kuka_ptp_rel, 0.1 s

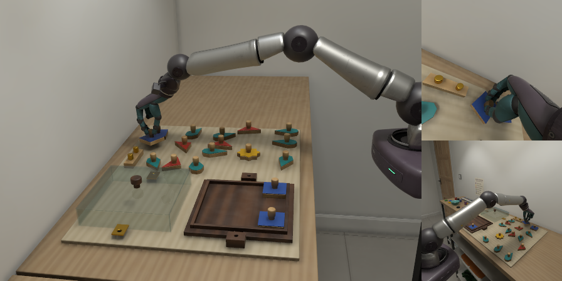R joints 24 65 13 37 -22 42 17, 789 -268 69, 0 0 -100, 88 -47 0, 9, tips 15 32 124, 24 55 125, 6 58 126, -10 41 57, -21 41 52. Torso joints 643. Base. Camera 684 1126 626, -6 -92 -40, -100 8 -4

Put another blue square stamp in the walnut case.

PTP_REL {A1 -0.41, A2 -3.65, A3 1.17, A4 5.48, A5 -1.36, A6 -1.52, A7 1.23}
GRIP(0.0)
